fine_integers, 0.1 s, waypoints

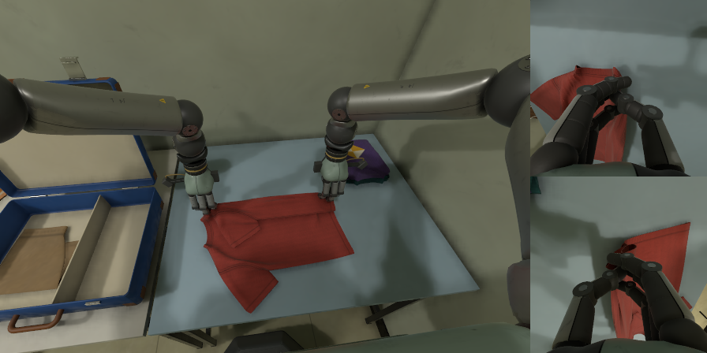R 540 -261 841, -16 0 -99, -99 1 16, 0, tips 0 3 140, 23 -6 141, 0 12 149, -23 -3 143. L 539 122 841, -16 0 -99, 99 -1 -16, 0, tips 0 -4 141, 23 8 141, 0 -13 150, -23 7 142. Base. Head -7 49. Camera 134 -10 1426, 65 -8 -75, -12 -99 0
54032,-26138,84091,21320,-21420,-1627,0,0,260,14040,2303,-640,14147,0,1178,14871,-2303,-275,14257,53898,12187,84133,-21453,-21326,1636,0,0,-429,14051,2303,795,14127,0,-1255,14960,-2303,703,14155,0,0,0,-1201,8508

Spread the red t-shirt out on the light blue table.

55027,-26161,83651,21347,-21335,-1684,0,0,1538,13220,2303,-567,14150,0,-717,14029,-2303,-552,14106,54872,12159,83678,-21474,-21344,1603,0,0,-1658,13248,2303,753,14124,0,962,14029,-2303,741,14130,-39,-36,-1,-1187,8494
